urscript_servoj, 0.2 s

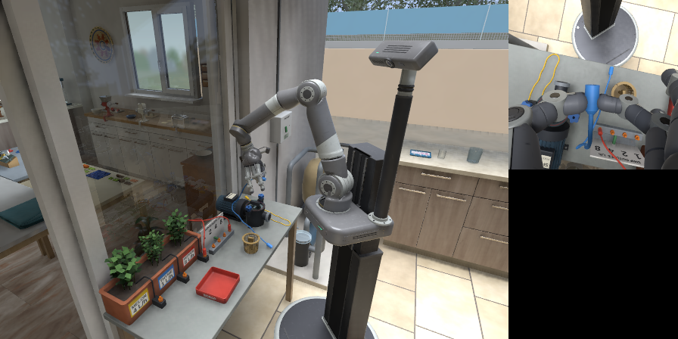R joints 60 16 14 110 -37 92 -124, 292 -301 363, -34 21 -92, 57 82 -3, 9, tips 0 -19 157, 30 94 177, 0 14 160, -30 95 177. Torso joints 868. Base. Camera 695 963 1018, -25 -88 -41, -96 28 -1
servoj([1.0415, 0.2802, 0.2404, 1.9258, -0.6482, 1.6075, -2.1634])
rq_move(239)
set_thumb([0.000, -0.019, 0.157])
set_index([0.030, 0.094, 0.177])
set_middle([0.000, 0.014, 0.160])
set_ring([-0.030, 0.095, 0.177])
set_torso([0.868])
set_base([0.000, 0.000, 0.0000])

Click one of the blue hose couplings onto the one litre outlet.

servoj([1.0282, 0.1870, 0.2289, 1.8568, -0.7049, 1.7722, -2.2145])
rq_move(255)
set_thumb([0.000, 0.005, 0.142])
set_index([0.030, 0.093, 0.177])
set_middle([0.000, -0.024, 0.130])
set_base([0.000, 0.000, 0.0001])
